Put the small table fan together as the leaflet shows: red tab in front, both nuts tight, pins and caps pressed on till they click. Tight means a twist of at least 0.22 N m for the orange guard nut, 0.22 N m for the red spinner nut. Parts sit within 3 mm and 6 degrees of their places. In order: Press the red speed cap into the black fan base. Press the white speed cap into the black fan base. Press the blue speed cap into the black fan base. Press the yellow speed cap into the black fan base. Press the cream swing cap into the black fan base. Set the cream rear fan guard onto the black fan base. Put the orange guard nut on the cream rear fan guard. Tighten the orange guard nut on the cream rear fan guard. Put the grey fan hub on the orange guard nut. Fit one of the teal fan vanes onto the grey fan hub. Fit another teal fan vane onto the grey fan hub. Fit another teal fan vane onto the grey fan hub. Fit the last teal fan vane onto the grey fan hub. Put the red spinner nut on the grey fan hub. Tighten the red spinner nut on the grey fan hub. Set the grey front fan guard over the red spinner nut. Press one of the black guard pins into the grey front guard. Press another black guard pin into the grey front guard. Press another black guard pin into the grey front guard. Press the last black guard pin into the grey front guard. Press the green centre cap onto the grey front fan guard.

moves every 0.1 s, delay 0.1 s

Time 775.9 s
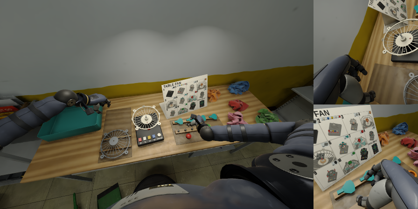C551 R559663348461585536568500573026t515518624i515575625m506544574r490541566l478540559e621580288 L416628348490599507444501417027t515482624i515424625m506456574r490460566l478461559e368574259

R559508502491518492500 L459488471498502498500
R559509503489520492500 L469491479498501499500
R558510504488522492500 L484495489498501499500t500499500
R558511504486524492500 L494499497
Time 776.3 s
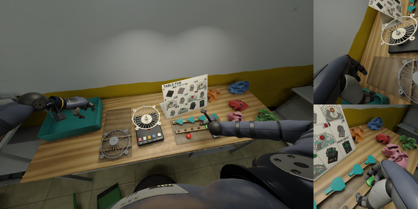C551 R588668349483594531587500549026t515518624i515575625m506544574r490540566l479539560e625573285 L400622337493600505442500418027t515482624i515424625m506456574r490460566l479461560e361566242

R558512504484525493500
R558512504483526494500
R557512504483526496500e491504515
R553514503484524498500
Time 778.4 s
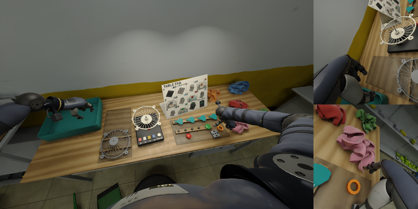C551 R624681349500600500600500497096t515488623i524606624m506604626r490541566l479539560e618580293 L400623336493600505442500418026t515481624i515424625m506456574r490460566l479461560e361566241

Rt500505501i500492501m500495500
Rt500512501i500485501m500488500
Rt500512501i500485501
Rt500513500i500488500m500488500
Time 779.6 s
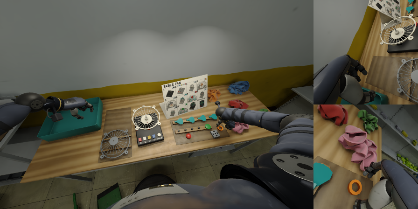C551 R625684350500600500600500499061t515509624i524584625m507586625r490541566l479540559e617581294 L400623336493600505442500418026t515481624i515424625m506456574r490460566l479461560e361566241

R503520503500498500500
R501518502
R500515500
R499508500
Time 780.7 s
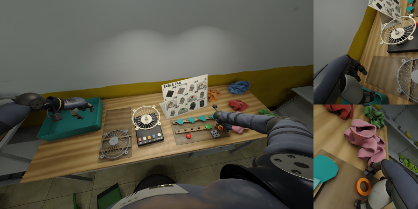C551 R626694351500600500600500502061t515509624i524584625m506585625r490541566l479539560e612588296 L400623336493600505442500418026t515481624i515424625m506456574r490460566l479461560e361566241

Rt500512500i500488500m500488500
Rt500509500i500495500m500489500
Rt500502500i500495500m500495500
Rt500499500i500498500m500499500
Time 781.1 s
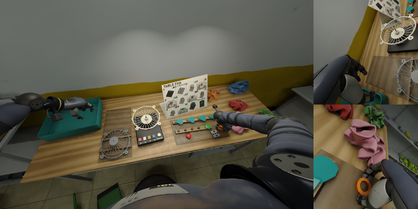C551 R626693351500600500600500502038t515520625i524573626m507574626r490541566l479539560e612588296 L400623336493600505442500418026t515481624i515424625m506456574r490460566l479461560e361566241

Rt501511498i499492499m499494498r500500499l500500498
Rt502524494i498488497m499489496r500500497l501500497
R500498500t503532490i498484496m499485495
R500494500r500500497l501501497
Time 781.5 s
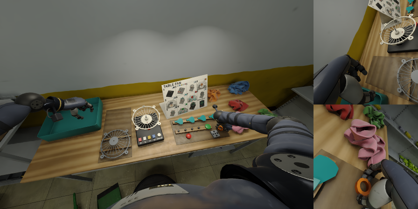C551 R626693351500600500600500502035t515522624i524571626m506572625r490540563l479539558e612588296 L400623336493600505442500418026t515481624i515424625m506456574r490460566l479461560e361566241

R501487500t503531490i498482495m500484495r500500497
R501481500l500500498
R501480499r500500497l500500498
R500483499t502522494i498487497m500488497l500500498
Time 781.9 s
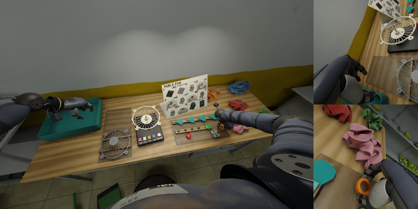C551 R626687351500600500600500502034t514522624i524571625m506572625r490540561l479540555e616584294 L400623336493600505442500418026t515481624i515424625m506456574r490460566l479461560e361566241

R500489500t502519495i498489497m500490497r500500497l500501498
R500495501t502517496i498490498m500491497r500501497l500501498
Rt502516496l500501498
Rt502517496i499491498l500501498
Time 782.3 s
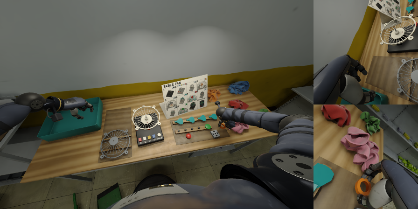C551 R626684351500600500600500502035t514521624i524571625m506572625r491541558l479541553e617582293 L400623336493600505442500418026t515481624i515424625m506456574r490460566l479461560e361566241

Rt502519496i499490498r499501499
Rt502522495i498489497m500490497
Rt502523494i498488497r499501499
Rr500502499
R501500500
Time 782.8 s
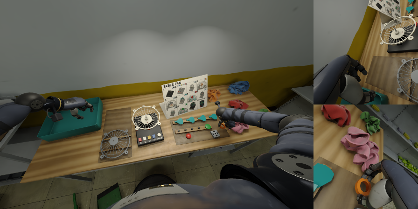C551 R626684351500600500600500502035t515521624i524571625m506572625r490542556l478542551e617582293 L400623336493600505442500418026t515481624i515424625m506456574r490460566l479461560e361566241

hold
hold
R498499500500499500500
R489490500500494500500
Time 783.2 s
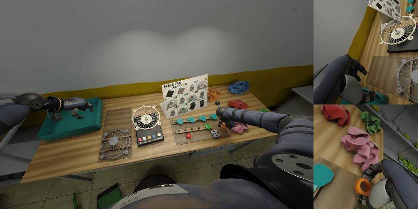C551 R626684351500600500600500502035t515521624i524571625m506572625r490543556l478542551e617582293 L400623336493600505442500418026t515481624i515424625m506456574r490460566l479461560e361566241

R477481501500489500500
R461479502500481500500e507486497
R448481503500474500500t503526493i498487497m500488496e504489500
R442482504500471500500t503529491i498485496m500487495e502493501
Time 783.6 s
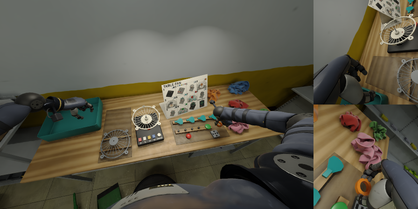C551 R613677352500600500597500523035t515521624i524571625m506572625r490543556l478542551e619578292 L400623336493600505442500418026t515481624i515424625m506456574r490460566l479461560e361566241

R441483504500470500500t503532490i498483496m500485495e500496502
R441483503500470501500e498498504
R441483503500470501500e496500506
R441484503500470500500t504529491i498485496m500486496e494501509
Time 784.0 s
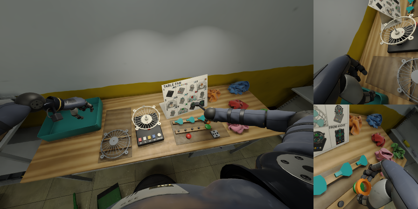C551 R588669354500600500578500563034t514521624i524570626m506572625r490543556l478542551e619576293 L400623336493600505442500418026t515481624i515424625m506456574r490460566l479461560e361566241

R440484504500470500500t504526492i498487496m500488496
R440485504500470501500t503518496i498491498m500491498
R440486504500470501500t503514497i498493498m499493498
R441487503500470500500t502515497
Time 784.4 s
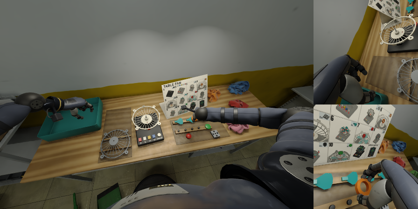C551 R560662355500600500538500593035t515521624i524570626m507572626r490543556l478542551e615577299 L400623336493600505442500418026t515481624i515424625m506456574r490460566l479461560e361566241

R440488504500470500500t502514497m500493498e483501520
R439489504500470501500t502516497i498491498
R439490504500469501500t502521495i498489497m500490497
R440492503500469500500t502527493i498486497m500488496
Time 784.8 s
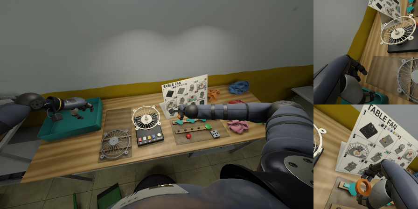C551 R537658357500600500499500600035t515521624i524570625m506572625r490543556l478542551e609578306 L400623336493600505442500418026t515481624i515424625m506456574r490460566l479461560e361566241

R440492504500470500500t503530491i498485496m500486495e474498524
R439492504500470501500t503531490i498484496e469495526
R439493504500469501500t503530491i498485496e466494526
R439494503500469500500t503528492e463493525
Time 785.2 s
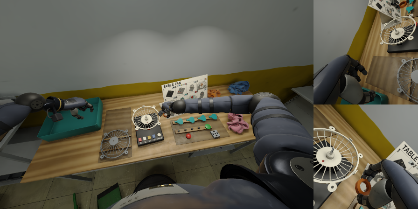C551 R511654359500600500455500589034t515522624i524570626m507572625r490543556l478542551e597578316 L400623336493600505442500418026t515481624i515424625m506456574r490460566l479461560e361566241

R440494503500469500500t503526492i498486496m499487495e458490525
R441496504500470501500t503524493i498487496m499488496e453487524
R446500504500473501500t503522494i498489497m499490497e453488520
R464511502500482501500t503521494m500490497
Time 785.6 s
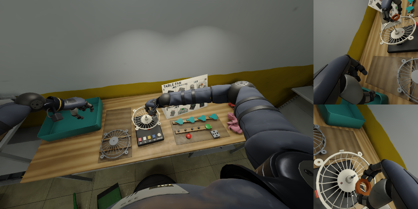C551 R485653360500600500421500561034t515521624i524570625m506571625r490543556l478542551e579574327 L400623336493600505442500418026t515481624i515424625m506456574r490460566l479461560e361566241

R483520501500491500500t503522494
R496516500t502523494
R501506500t502522494
Rt502519496i498490498m500492498
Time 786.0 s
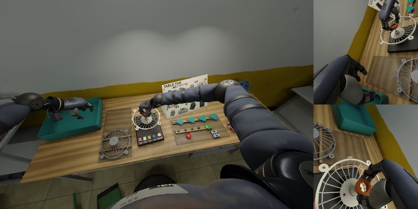C551 R478658360500600500413500550034t515521624i524570625m506571625r490543556l478542551e568575329 L400623336493600505442500418026t515481624i515424625m506456574r490460566l479461560e361566241

hold
R500502500t502520495m500491497
R500510501501500501500
R501518501502500501500
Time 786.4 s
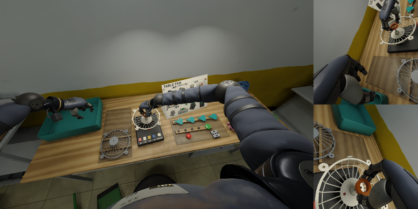C551 R478659361500600500414500550035t515521624i524570626m506572625r490543556l478542551e568575329 L400623336493600505442500418026t515481624i515424625m506456574r490460566l479461560e361566241

R501520500
R500517501t502521495
R500513500i498489497m500490497
R500509500
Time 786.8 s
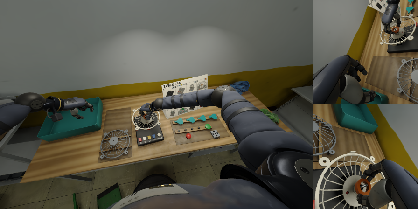C551 R478667361499600502414499550035t515521624i524570626m506572625r490543556l478542551e566581328 L400623336493600505442500418026t515481624i515424625m506456574r490460566l479461560e361566241

R500507499
R500506500
R500506500
R500505500t501522495
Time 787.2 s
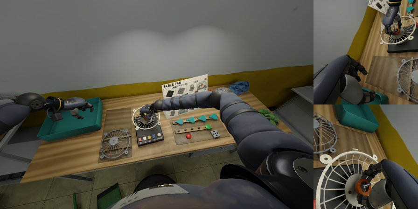C551 R478670361499600502414499550035t515521624i523570625m506572625r490543556l478542551e566583327 L400623336493600505442500418026t515481624i515424625m506456574r490460566l479461560e361566241

R501504500
hold
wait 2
R501501501
R501502501t502524493i499487497m500489496
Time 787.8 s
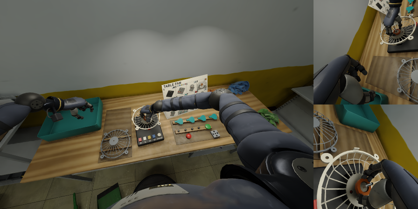C551 R478671361499600502414499550035t515521624i524570625m506572625r490543556l478542551e566584327 L400623336493600505442500418026t515481624i515424625m506456574r490460566l479461560e361566241

R501502501t502527492i498486496m500487495
R501503501t502529491i498485496m500486495
hold
hold
R501503501500512500500
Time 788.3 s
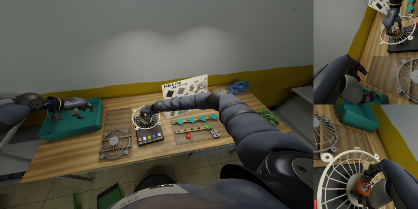C551 R478672361499600502414498550034t515522624i524570625m506572625r490543556l478542551e565584327 L400623337493600505442500418026t515481624i515424625m506456574r490460566l479461560e361566242

R500503501500525500500t501527492m500487496
R501503501500538500500e498532484
R501503502500546500500t502525493i498487497m499488496
R501503502501549500500t503524493m499488496
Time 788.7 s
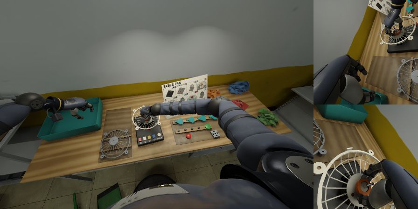C551 R477672361500600501441499580034t514522624i524570625m507572625r490543556l478542551e564596321 L400623337493600505442500418026t515481624i515424625m506456574r490460566l479461560e361566242

R502502502501550499500t503524494i498488497e468525488
R502502502500551499500t503523494m500489497
R502502502500551499500e455515490
R502502501500550499500
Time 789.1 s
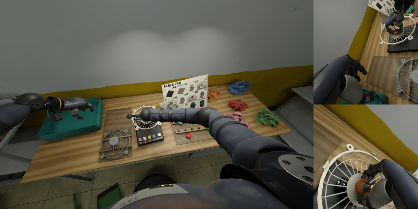C551 R478672361501600501500499600034t514521624i524569625m506571625r490543556l478542551e554603318 L400623336493600505442500418026t515481624i515424625m506456574r490460566l479461560e361566242

R502502501501550499500t502523494i498489497m500490497
R503503500500550499500t502522494e447497490
R503503500500549499500m500491497e447482498
R503503500500542499500t502524494m500490497e453476501
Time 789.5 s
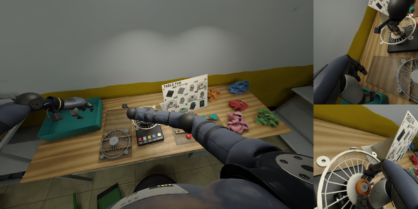C551 R478672362501600500566499575034t514521624i524569625m507571625r490543556l478542551e534606313 L400623337493600505442500418026t515481624i515424625m506456574r490460566l479461560e361566242

R502502500500533499500t503528492i498488497m500489496e461478498
R502502499500519500500t504532491i498486497m499487496
R502502499500507500500t504532490i498486496
hold
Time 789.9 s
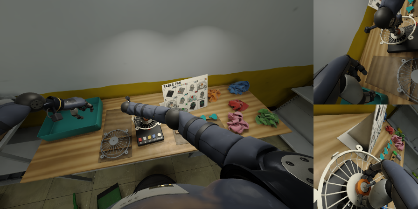C551 R478672362502600500593498536034t514521624i524569625m506571625r490543556l478542551e518597313 L400623336493600505442500418026t515481624i515424625m506456574r490460566l479461560e362566241

Rt504529491i498487496m500488496
R502502499t503521495i498491498m500491498
R502501499t501507499i499497499m500497499
Rt500499500i500501500m500501500
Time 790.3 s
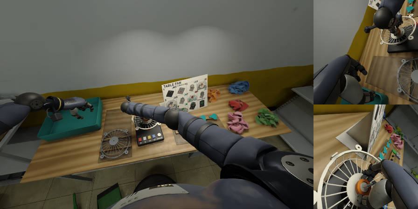C551 R478672362502600500593499536034t514521624i524569625m506571625r490543556l478542551e518597313 L400623336493600505442500418026t515481624i515424625m506456574r490460566l479461560e361566241

Rt499498500i500502500m500502500
Rt500498500i500503500m500504500
Rt500497500i500504500m500505500
Rt500492500i500511500m500509500r500498504l500500503
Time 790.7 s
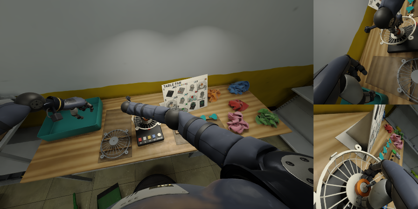C551 R478672361502600500593498536041t515517625i524571625m506574625r490543556l478542551e518597313 L400622336493600505442500418026t515481624i515424625m506456574r490460566l479461560e361566241

Rr500499503l500499503
Rt500496500r500498507l501498506
Rr500499504l500499504
R500499500500498500500t500501500i499501500r500500504
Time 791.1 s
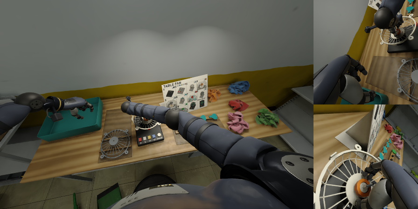C551 R478672361502600500593498536056t514510625i524581625m506581625r490541561l478540555e518598313 L400622336493600505442500418026t515481624i515424625m506456574r490460566l479461560e361566241

R500498500500488500500r500500502l500500502
R500498500500476500500r500500502
R501498500500464500500r500500502e540501515
R501499499500456500500r500500502l501500501
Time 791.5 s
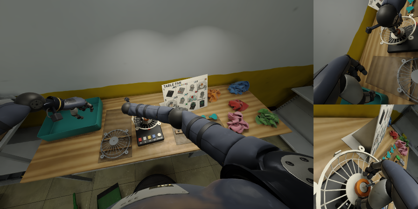C551 R478672362502600500586498552056t514511625i523582625m506582625r490541564l478540558e524599315 L400623336493600505442500418026t515481624i515424625m506456574r490460566l479461560e362566241

R501499499500452500500r500499501e549492517
R501499499499451500500r500499501
R501498500499451500500l500499501e545484514
R500498500500451501500
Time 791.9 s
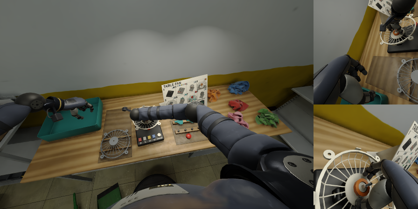C551 R478671361502600501533498594056t514511625i523582625m506582625r490541566l479540559e543596322 L400623336493600505442500418026t515481624i515424625m506456574r490460566l479461560e361566241

R500498500500451501500t501501500e538480510
R500499500500451501500
R500498501499451501500e526474509
R500499501499452500500
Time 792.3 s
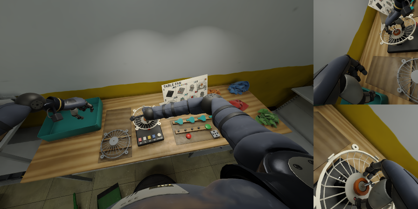C551 R478671361501600502462498593055t515511625i523582625m506582625r490540566l479539560e559588326 L400623336493600505442500418026t515481624i515424625m506456574r490460566l479461560e361566241

R500499502500459501500e501467512
R500499501500469501500
R500498502500483501500
hold
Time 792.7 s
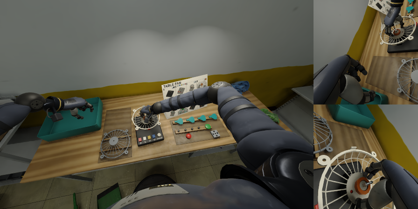C551 R478671360500600502416499555055t515512625i523582625m506582625r490540566l479539560e561575330 L400623336493600505442500418026t515481624i515424625m506456574r490460566l479461560e361566241

R500500502
hold
hold
R499501500t500504500i500496500m500496500
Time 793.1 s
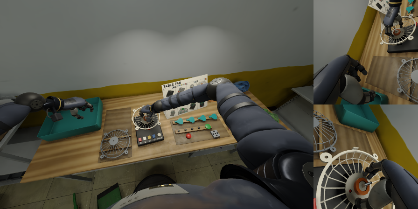C551 R478671361499600502414498551055t515512625i523582625m506582625r490540566l479539560e560573331 L400622336493600505442500418026t515481624i515424625m506456574r490460566l479461560e361566241

R498502500t500512500i500488500m500488500
Rm500488500
R499501500500502500500t500503500i500499500m500499500
R500501499500512500500t501511497i500496499m500497498r500500498l500501498
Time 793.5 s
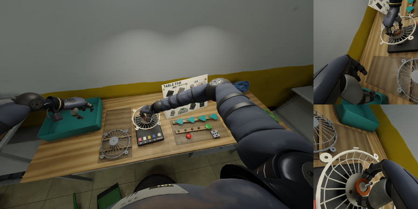C551 R478671361499600502414498551038t515520625i523573625m506573625r490540566l479539560e560574331 L400623336493600505442500418026t515481624i515424625m506456574r490460566l479461560e361566241

R500500499500524500500t502523494i499490498m500492497r500500497l501500497
R501500500500536500500t503530491i499485497m500486496l501500497e505532488
R500499501500545500500t503527492m499486496r500500497l501501497
R500499502501549500500t502528491i498483496m499484495r500500497l501500497
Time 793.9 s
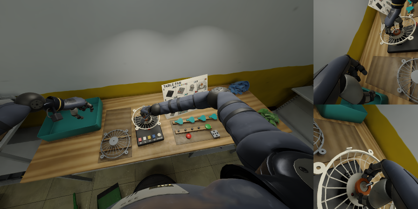C551 R478672361500600501434499575035t515523624i524573625m506573625r490540563l479539557e563584327 L400623336493600505442500418026t515481624i515424625m506456574r490460566l479461560e361566241

R500499501501549499500t502529491l500500498e471523491
R500499501501549499500t502530490i498485496r500500497l500500498
R500499501500549499500l500500498e459516491
R501499501500549500500
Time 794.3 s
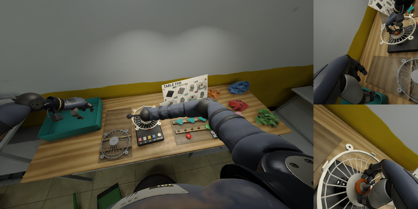C551 R478672361501600501500499600034t516522624i524571625m506571625r490540560l479539554e552595323 L400623336493600505442500418026t515481624i515424625m506456574r490460566l479461560e361566241

R501499501501549499500t502529491i498486497r500501498l500501498
R501499501500550499500e450505485
R501499500500548499500t502528491i498488497m500487496
R501499500500541499500t502527492m500488496r499501499l500501499
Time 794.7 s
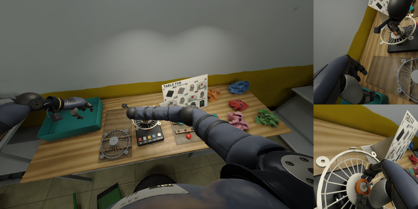C551 R478672361501600500567499574034t515522624i524571625m506571625r491541558l479540552e533600317 L400623336493600505442500418026t515481624i515424625m506456574r490460566l479461560e361566241

R501499500500531499500t502524493i498489497m500489496r499501499
R501499499501518500500t502523494i498490498m500489497l500501499
R501499499501506500500t502522494r500501499
hold
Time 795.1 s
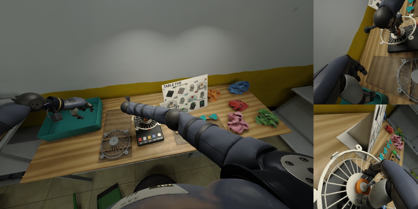C551 R478672361502600499593499536034t515522624i524571625m506572625r490542557l478541551e518598312 L400623336493600505442500418026t515481624i515424625m506456574r490460566l479461560e362566241

Rr500501499
Rt500516496i499492498m500492497
Rt500506499i500497499m500497499
Rt500499500i500501500m500501500r500499500
R500498500t500498500i500502500m500502500
Rt500497500i500504500m500504500
